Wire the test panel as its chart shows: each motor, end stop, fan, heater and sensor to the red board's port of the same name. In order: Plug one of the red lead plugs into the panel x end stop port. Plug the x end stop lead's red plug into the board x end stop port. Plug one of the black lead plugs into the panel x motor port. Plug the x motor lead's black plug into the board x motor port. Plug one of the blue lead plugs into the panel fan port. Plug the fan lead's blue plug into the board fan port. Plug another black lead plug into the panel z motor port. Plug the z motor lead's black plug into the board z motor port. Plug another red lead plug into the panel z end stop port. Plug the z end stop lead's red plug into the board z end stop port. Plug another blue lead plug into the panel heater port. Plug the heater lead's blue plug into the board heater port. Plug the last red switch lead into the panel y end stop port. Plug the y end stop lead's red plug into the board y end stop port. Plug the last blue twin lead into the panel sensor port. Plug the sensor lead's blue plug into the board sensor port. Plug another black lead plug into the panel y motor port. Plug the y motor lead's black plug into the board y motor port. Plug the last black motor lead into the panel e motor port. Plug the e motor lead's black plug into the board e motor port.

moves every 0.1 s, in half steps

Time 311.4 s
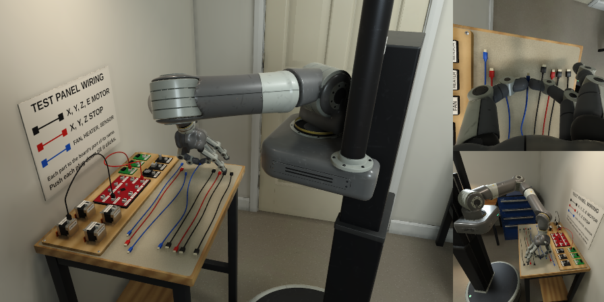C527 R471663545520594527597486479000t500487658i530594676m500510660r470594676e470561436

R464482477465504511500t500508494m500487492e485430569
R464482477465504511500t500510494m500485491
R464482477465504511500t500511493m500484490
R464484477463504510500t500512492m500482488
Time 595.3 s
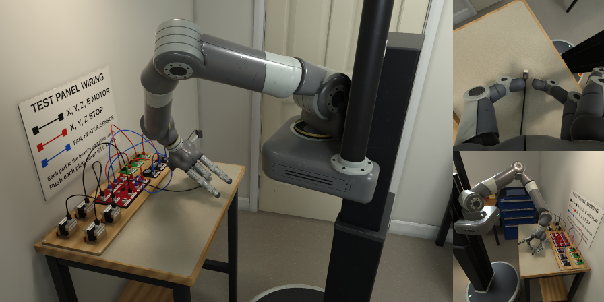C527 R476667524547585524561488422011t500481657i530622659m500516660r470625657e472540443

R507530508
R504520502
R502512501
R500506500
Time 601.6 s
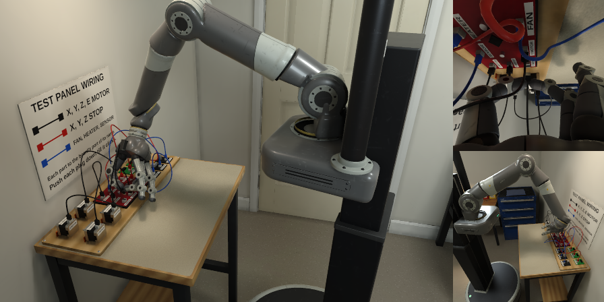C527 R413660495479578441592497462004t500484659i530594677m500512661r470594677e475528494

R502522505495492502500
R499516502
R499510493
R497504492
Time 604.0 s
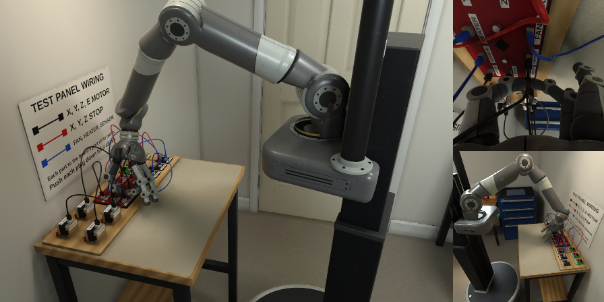C527 R413663496489591461596500473004t500485659i530594677m500512661r470594677e472528479

hold
hold
R499502502t500519487i500501499m500472480r500501499
Rt500520486m500470478
R499504502
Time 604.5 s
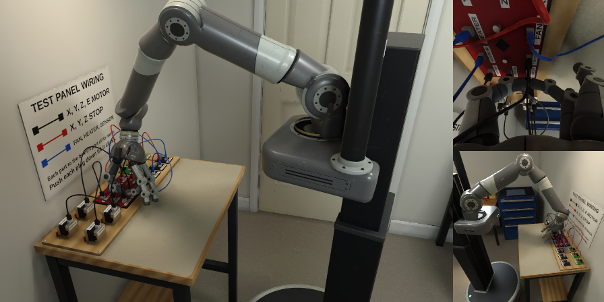C527 R413663496489591461596500473004t500485659i530595676m500512661r470595676e472528479

R499508502
R501510503
R501512503i500499501r500499501
R501512503
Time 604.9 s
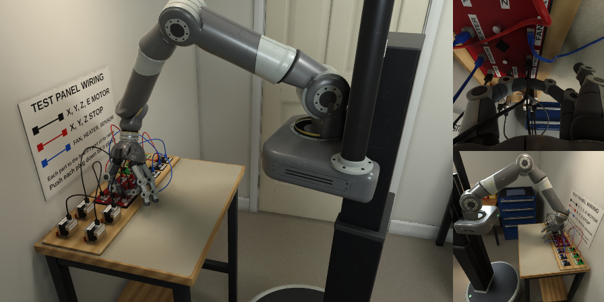C527 R413664496489591460596500473004t500485659i530595676m500512661r470595676e472528480

hold
hold
R503512504
R503516504
R503518504501500498500
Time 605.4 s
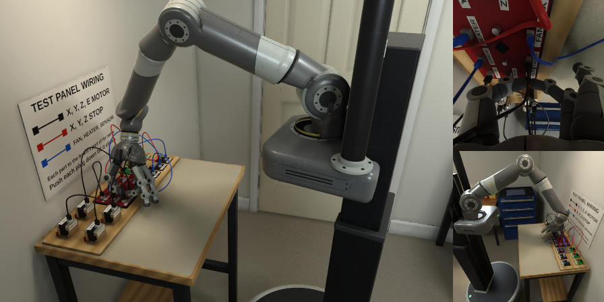C527 R413665496489591460596500473004t500485659i530594677m500512661r470594677e472529480

R504514502
R504514502
hold
hold
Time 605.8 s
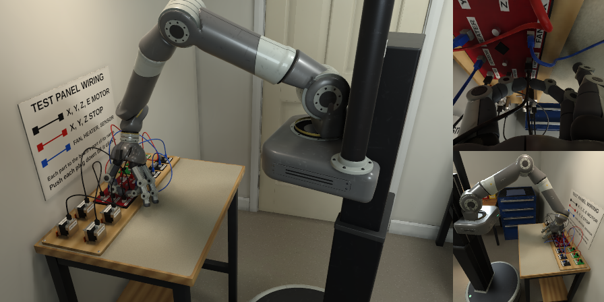C527 R413665496489591461596500473004t500485659i530594677m500512661r470594677e472529480

R504506502
R502500501
R502498501
hold
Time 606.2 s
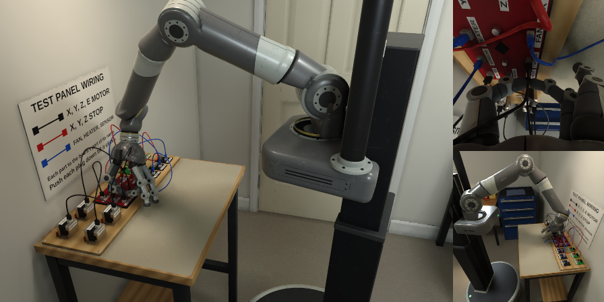C527 R413665496489591461596500473004t500485659i530594677m500512661r470594677e472529480

Rt500519487m500472480
Rt500521486m500470478
hold
Rt500520486i500501500
Rt500515490i500508496m500477484r500508496
R501502503t500503495i500517491m500493493r500517491
Rt500495499i500524485m500505498r500528482
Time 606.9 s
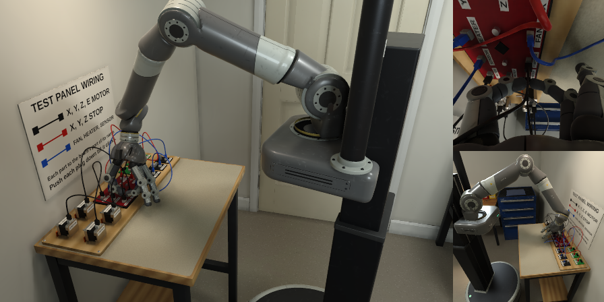C527 R413665496489591461596500473004t500485660i530598675m500512662r470598675e472529480

Rt500494499i500520486m500507499
R502496505t500494499i500513490m500508500
R504488506t500497500i500508493m500504501r500505495
R504472509
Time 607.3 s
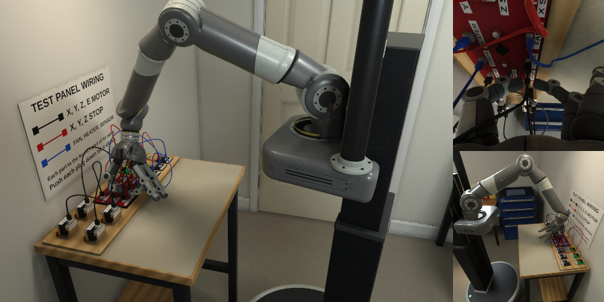C527 R414664497489591461596500473017t500479658i530623659m500519660r470623659e472528480

R504454509i500502498
R511428510503498499500e526454484
R516410513t500501500e535442480
R521402515505500498500
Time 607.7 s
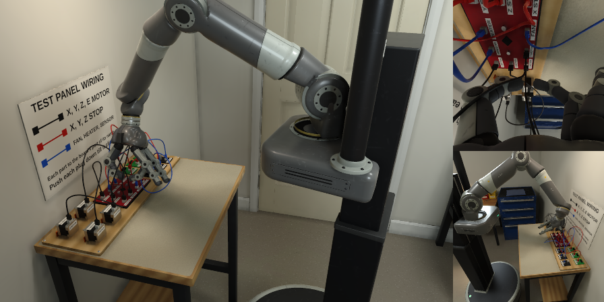C527 R416649499489592462596500473017t500479658i530625657m500519660r470624657e478519478

R529402517505500498500
R537402515506498496500
R545408512509498496500
R562422503513500493500
